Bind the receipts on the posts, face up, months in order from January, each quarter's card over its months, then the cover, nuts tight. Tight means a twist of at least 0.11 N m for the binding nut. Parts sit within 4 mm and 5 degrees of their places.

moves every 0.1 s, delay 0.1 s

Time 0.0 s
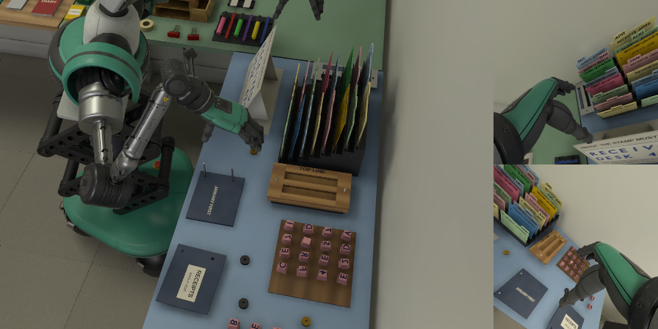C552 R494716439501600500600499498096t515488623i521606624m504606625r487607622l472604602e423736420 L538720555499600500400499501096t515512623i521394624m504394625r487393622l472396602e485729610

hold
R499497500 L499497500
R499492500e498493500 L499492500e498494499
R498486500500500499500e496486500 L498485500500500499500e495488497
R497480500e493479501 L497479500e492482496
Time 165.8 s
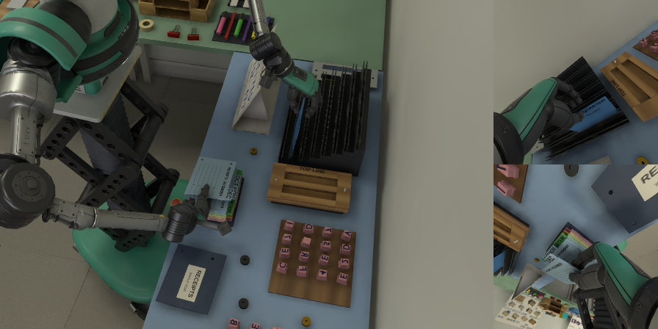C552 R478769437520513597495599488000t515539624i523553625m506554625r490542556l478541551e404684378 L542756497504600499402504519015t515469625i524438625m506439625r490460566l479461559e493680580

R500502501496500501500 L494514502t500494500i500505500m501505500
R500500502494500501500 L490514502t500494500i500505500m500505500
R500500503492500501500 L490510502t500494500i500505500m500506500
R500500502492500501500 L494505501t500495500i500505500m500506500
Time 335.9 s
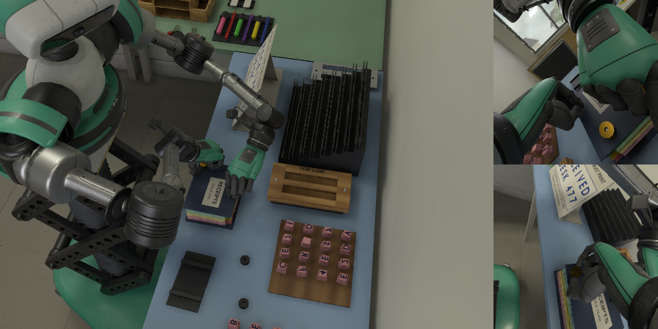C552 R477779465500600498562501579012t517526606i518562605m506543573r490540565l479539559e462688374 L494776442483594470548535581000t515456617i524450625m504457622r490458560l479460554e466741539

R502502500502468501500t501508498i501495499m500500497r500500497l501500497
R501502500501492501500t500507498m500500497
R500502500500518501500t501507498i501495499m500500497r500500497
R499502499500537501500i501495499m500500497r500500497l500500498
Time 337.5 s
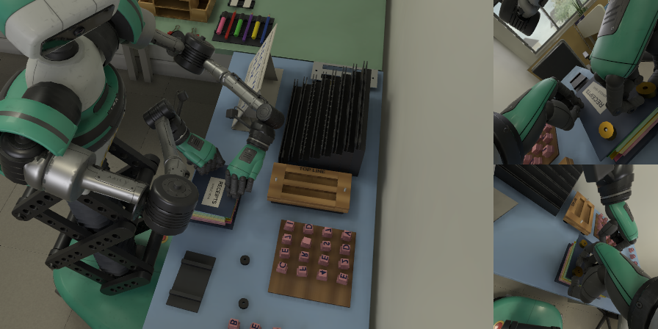C552 R476780465500600500599500487012t517527605i519563605m506544566r491540559l479539554e465708388 L494776442483594470548535581000t515456617i524450625m504456622r490458560l479460554e466741540

R502501499501438500500
R502502499501438500500
R502502499501439500500t499499501i498498503m500500508r499500507l500500506
R501502500502442501500i499498503
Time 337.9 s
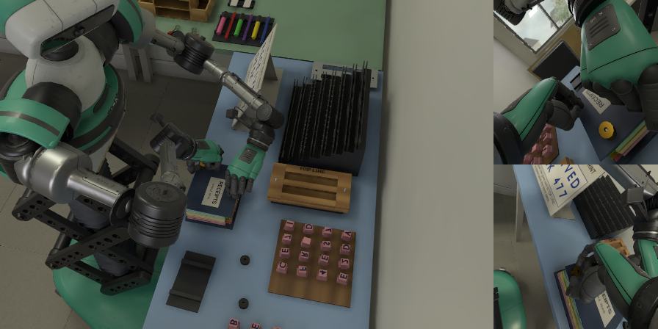C552 R477780465500600498574501568012t518526605i519564605m506543569r490540561l479539555e462691374 L494776442483594470548535581000t515456617i524450625m504456622r490458560l479460554e466741540

R502502499502452501500i499498502
R502503499502473501500t500502500i500501501
R501503499t500506499i500498500m500500498r500501498l501500498
Rt501509498i501495499m500500497r500500497
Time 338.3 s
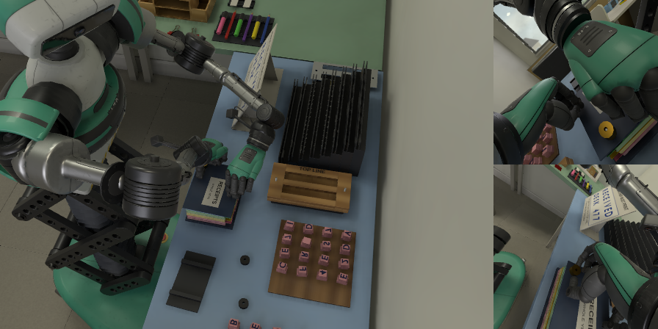C552 R478779466500600500537500593010t517528606i518562606m506543574r490540566l478539559e462678378 L494776442483594470548535581000t515456617i524450625m504456622r490458560l479460554e466741540

R500503499500500500500m500500497l501501497
Rt501506498i501494498m500500497r500500497l501500497 Lm498491505
Rt501506498m500500497r500500497l501500498
Ri501494499m500500497r500500497l500500498
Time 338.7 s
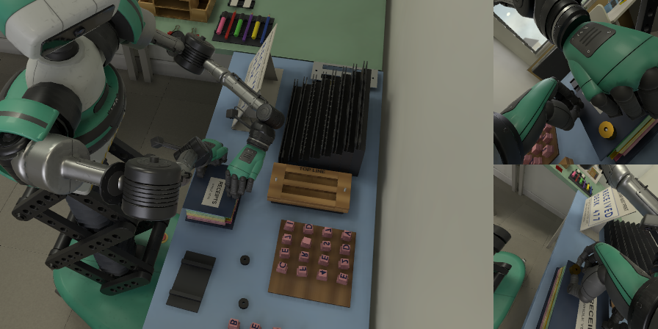C552 R478779465500600500537499593006t518531605i518561606m506543569r490540562l479539555e462678378 L494776442483594470548535581000t515456617i524450625m504456622r490458560l479460554e466741540

Rt500506498m500500497r500500497l500500498
Rm500500497l500500498
Rm500500497r500501497l500501498 Lt495503502
hold
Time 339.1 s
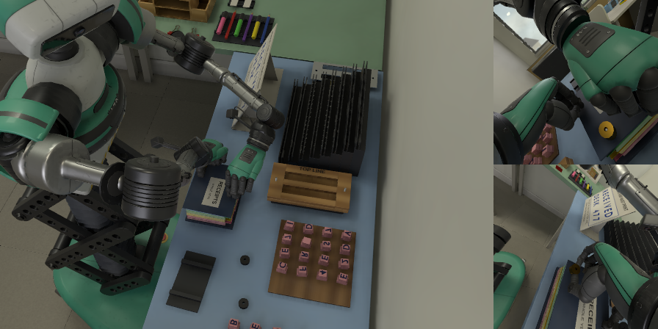C552 R478779465500600501537499593005t517532606i519561606m506543565r490540558l479540553e462678378 L494776442483594470548535581000t515456617i524450625m504456622r490458560l479460554e466741540

Rm500501498l500501498
R499503501499501501500t501504498r500501499l500501499
R498502502499515501500m500501498l500501499e499521491
R499502502499535501500i500495499r500501499
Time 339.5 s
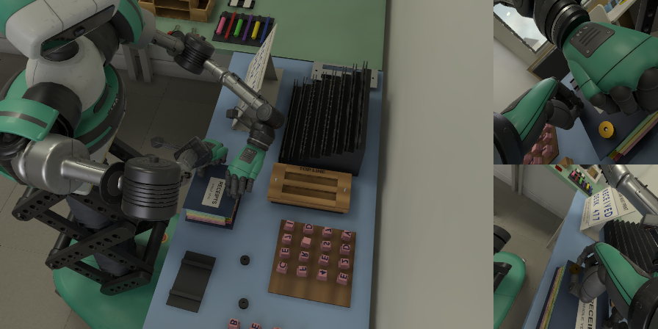C552 R478779465500600500544500590005t517532606i519560606m506545563r490541557l478541551e462680376 L494776443483594470548535581000t515455617i524450626m504456622r490458560l479460554e466741540

R499501501499551500500i500496499r500501499e498556487 Lt496504501
R499501501499558500500t503503498r500502499
R499501503499561500500t503502499i500498500
R499500504499563500500i500499500
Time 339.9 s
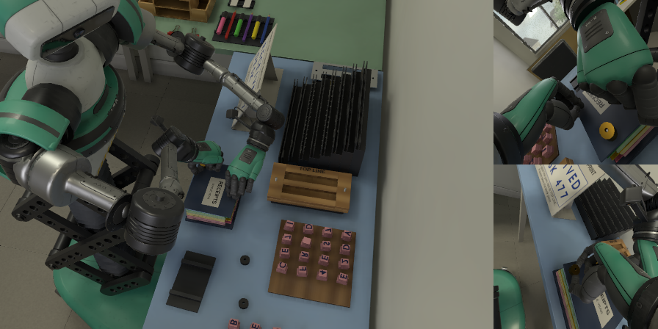C552 R477779464499600500594501535005t515532606i518559606m506545562r490543556l478542551e462700376 L494776442483594470548535581000t515455617i524450625m504455622r490458560l479460554e466741540

R500500504499563500500t502501499
R501501504499563500500t501500500i500499500r500499500e507536553
R502500504498552500500t501499500i500500499e503527545
R502500504498529500500t503498500i500502500
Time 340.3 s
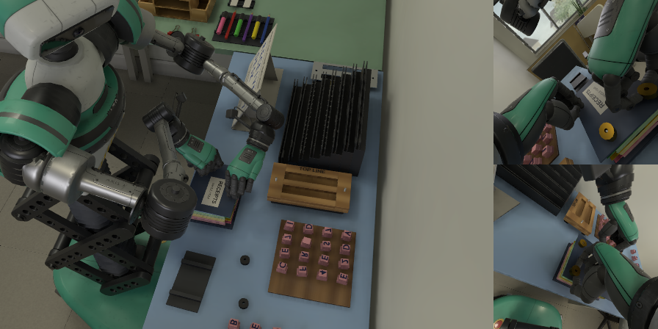C552 R476779464499600501589501455006t511532606i518560607m506545562r490543556l478542551e465714393 L494776442483594470548535581000t515455617i524450626m504455622r490458560l479460554e466741539

R503501504499499500500t504497500i500502499
R504501502500469499500t504497500i500503500
R504501501500448499500t503496500i499503499
R504501500500440500500t503497500i500503500 L500508500
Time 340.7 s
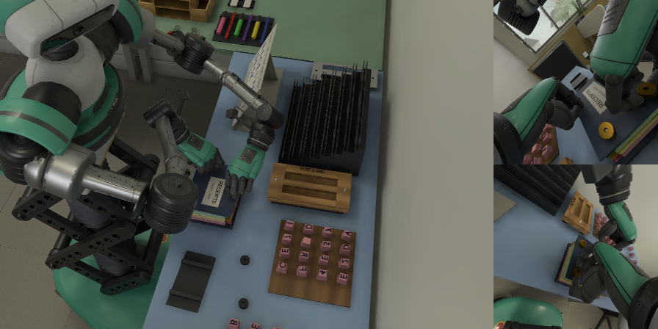C552 R477779465500600500599500485012t515527606i518564606m506545562r490542556l478542551e466708389 L494776442483594470548535581000t515455617i524450626m503455622r490458560l479460554e466741539

R503501499501439500500i500501500
R502501499501439500500
R502501499501439500500t500499500i500497502m500499512r500498510l501497509
R501502500502441501500
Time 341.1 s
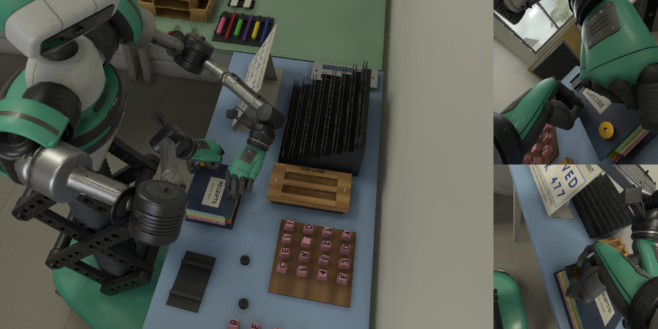C552 R477779465500600498575501566013t517525606i518564606m506544565r490541558l478540553e462691375 L494776442483594470548535581000t515456617i524450626m504455622r490458560l479460554e466741539

R501502500502450501500t500500501i500497502
R501501500502470501500t500504500i500501501m500500502l500500501
R501502500501495501500t500507498i500498499m500500497r500500498l500501498e500501500
R499502500500520501500t501510497i501495498r500500497l501500497
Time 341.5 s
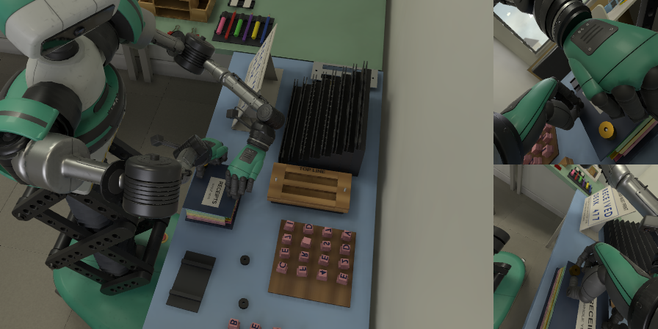C552 R478779466500600500539500592009t517528606i518561606m506543573r490540565l479539559e462679378 L494776442483594470548535581000t515456617i524450626m503454622r490458560l479460554e466741539

R499501499500538500500m500500497l501501497
R500500499500550500500t502507498i501495499m500500497r500500497
R500501500499558500500t502507498m500500497r500500497l500500498e507541517 Lt496503502
R499501502499561500500m500500497l500500498 L499507501
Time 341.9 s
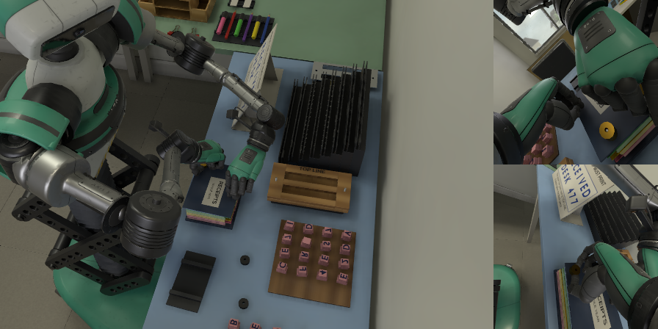C552 R477779464499600500587501550005t516531606i519560606m506544569r490540561l479540556e461699373 L494776442483594470548535581000t515456617i524450625m504455622r490458560l479460554e466741539

R500500503499562500500m500500497r500500498
R501500503499563500500t502502499i500498499m500500499r500500499
R501501503499563500500t501500500i500500499m500500502r500500501l500500501e506535552
R501500503499548500500t502499500i500501500
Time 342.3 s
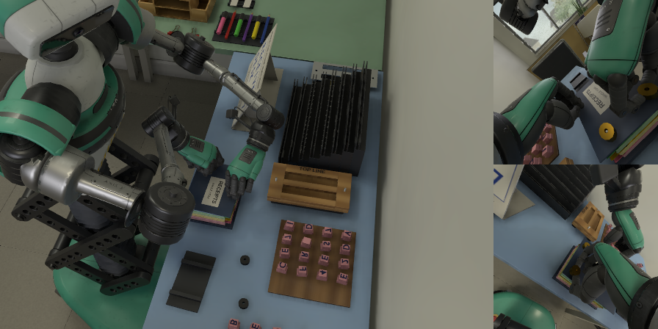C552 R476779464499600501594501466005t513532606i518560606m506543567r491540560l479540554e465713391 L494776442483594470548535581000t514455618i524450625m503454623r490458560l479460554e466741539

R503500503498524500500t502498500i500501500
R504501502499492500500t503497500i500502500
R504501501500463500500t503496500i500503500 Lt496504501
R504501500500446499500
